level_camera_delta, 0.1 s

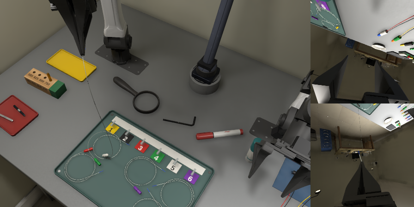R -135 371 404, 14 53 -84, 99 1 17, 1. L 237 636 263, -50 53 -68, 85 15 -50, 75. Camera 764, -1 80 60, 100 1 0

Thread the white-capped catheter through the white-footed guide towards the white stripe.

R500477500497501500500 L500500500
